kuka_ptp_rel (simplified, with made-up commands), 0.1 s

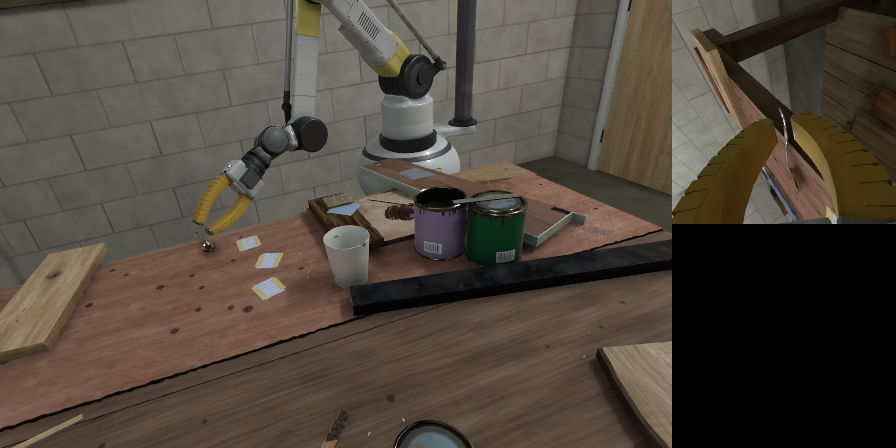R joints 58 47 166 25 31 -106, 436 -546 6, 64 -61 -47, -18 47 -86, 17. Torso joints 7. Camera 1203 -249 380, -88 -1 -47, 6 99 -12

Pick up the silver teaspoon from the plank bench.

PTP_REL {A1 0.13, A2 0.58, A3 -0.37, A4 0.87, A5 0.27, A6 -1.02}
GRIP(16.8)
